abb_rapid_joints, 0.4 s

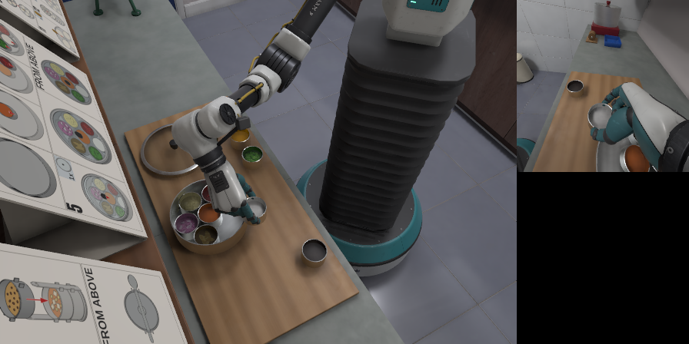R joints 38 24 74 60 -90 -17, 564 -270 113, -21 41 -89, 89 46 0, 34, tips 15 13 124, 15 80 125, 6 45 63, -10 43 56, -22 42 51. Torso joints 369. Base. Camera 1003 -101 886, -56 -20 -80, -31 95 -2
MoveAbsJ [37.5,23.7,74.4,60.4,-89.5,-17.1], vmax, fine, tool0;
g_MoveTo 34.2;
Set_thumb [15.2,13.2,124.4];
Set_index [14.7,79.9,125.5];
Set_middle [6.4,45.0,62.7];
Set_ring [-10.2,43.0,55.6];
Set_little [-21.9,42.0,50.8];
Set_torso [368.7];
Set_base [0.0,0.0,0.0];

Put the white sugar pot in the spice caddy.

MoveAbsJ [39.3,31.6,66.7,69.1,-93.5,-27.6], vmax, fine, tool0;
g_MoveTo 18.8;
Set_thumb [16.0,28.5,122.4];
Set_index [16.2,65.2,123.5];
Set_middle [6.3,45.1,63.2];
Set_ring [-10.6,43.7,55.3];
Set_little [-21.6,41.9,50.8];
Set_base [0.0,-0.1,0.0];
